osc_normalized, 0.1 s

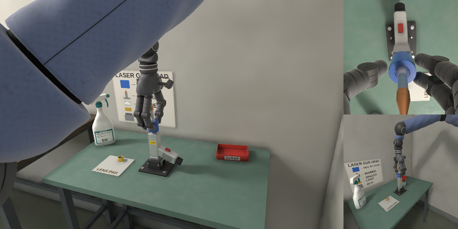R 649 -469 192, 1 1 -100, -82 57 0, 38, tips 0 -31 177, 15 29 178, -15 30 178. Base. Camera -152 -473 525, 93 -7 -36, -10 -99 -6

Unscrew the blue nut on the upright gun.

[-0.003, 0.001, 0.002, 0.001, 0.000, -0.286, 0.51, 0.000, 0.000, 0.000, 0.000, 0.000, 0.000, 0.000, 0.000, 0.000, 0.000, 0.000, 0.000]
